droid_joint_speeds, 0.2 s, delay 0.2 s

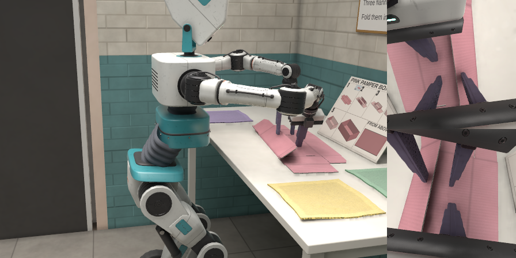R joints 87 38 -92 90 101 -64 -34, 520 -84 19, 7 42 -90, 99 -13 1, 0. L joints 97 5 -97 72 100 -87 -31, 487 -16 52, -2 0 -100, -99 13 2, 51. Torso joints 265. Base. Camera -284 -1582 536, 22 94 -27, 97 -23 1

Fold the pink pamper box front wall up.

[0.00, 0.00, 0.00, -0.01, 0.00, 0.00, 0.00, 1.00, -0.02, -0.02, -0.09, -0.04, 0.02, 0.09, -0.03, 0.61, -0.002, 0.000, 0.000, 0.00]
